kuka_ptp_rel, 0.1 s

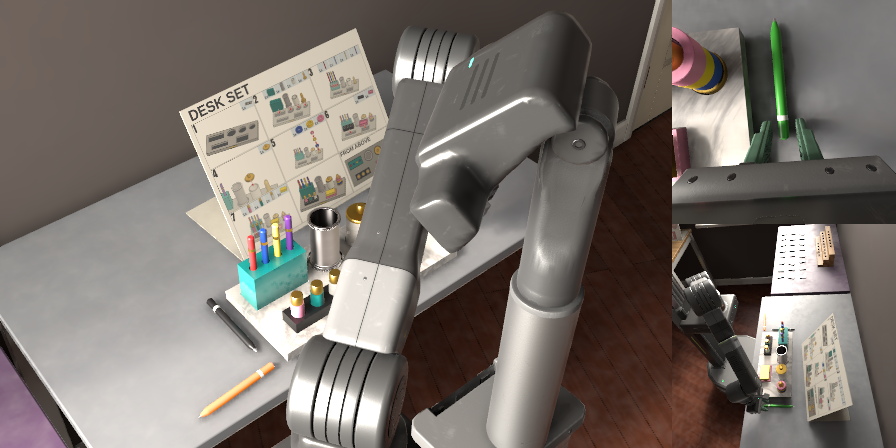R joints 57 67 63 25 42 -75, 416 -540 819, 34 0 -94, 0 -100 0, 29. Torso joints 528. Base. Camera -417 381 1926, 59 -45 -67, -62 -78 -2

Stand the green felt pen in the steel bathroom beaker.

PTP_REL {A1 0.02, A2 0.06, A3 -0.03, A4 0.02, A5 -0.02, A6 -0.04}
GRIP(3.2)
